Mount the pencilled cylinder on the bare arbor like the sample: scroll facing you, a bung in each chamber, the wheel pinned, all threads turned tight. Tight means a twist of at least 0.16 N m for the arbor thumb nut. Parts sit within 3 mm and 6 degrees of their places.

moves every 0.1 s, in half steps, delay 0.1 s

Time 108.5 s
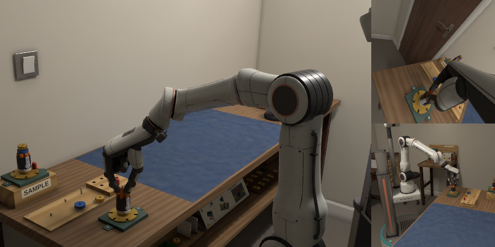C519 R465649530496600502400496509000t522551676i523579678m509564589r485561580l469560572e565558455

R502502500t500502500i500499500
Rt500499500i500501500
Rt500498500
Rt500498500i500502500
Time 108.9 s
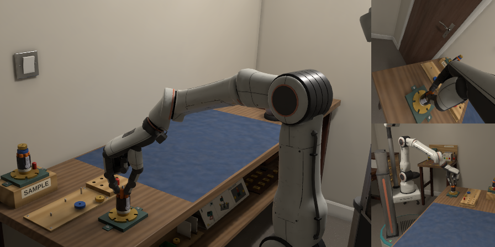C519 R465650530496600502400496509002t522550676i523581678m510564589r485561580l469560572e565558455

Ri500502500
hold
Ri499503500m500497504r500498505l501498504
R500494500m500499505l500498504
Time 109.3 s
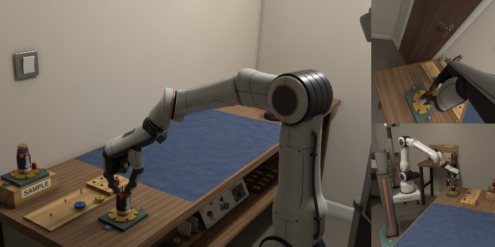C519 R465650530496600502400496509004t521548676i523582678m510564589r485561580l469560572e565558455

R500472500m499499510r501496506l500497508
R498450509500502500500t500497500i500503500m499501507r501498507l500499505
R491458541500506500500t500496500i500504500m500500504r500499506l500501504
R483486576500510500500m500500503r499501505l501500502
